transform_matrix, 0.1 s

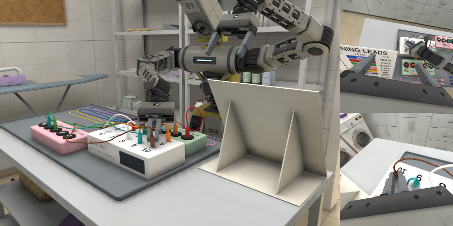R 677 149 104, 72 42 -55, 50 -87 0, 11. L 501 282 340, 60 -16 -79, -26 -97 0, 110. Base. Camera 1294 659 388, -78 -57 -26, -58 81 -2
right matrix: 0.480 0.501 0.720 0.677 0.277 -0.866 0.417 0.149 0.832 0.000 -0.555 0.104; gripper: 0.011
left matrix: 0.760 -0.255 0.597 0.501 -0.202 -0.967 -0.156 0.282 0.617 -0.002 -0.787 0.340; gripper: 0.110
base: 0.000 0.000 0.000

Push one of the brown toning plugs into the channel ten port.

right matrix: 0.509 0.495 0.704 0.676 0.284 -0.869 0.406 0.147 0.813 -0.007 -0.583 0.088; gripper: 0.000
left matrix: 0.762 -0.255 0.596 0.503 -0.202 -0.967 -0.157 0.283 0.616 -0.001 -0.788 0.339
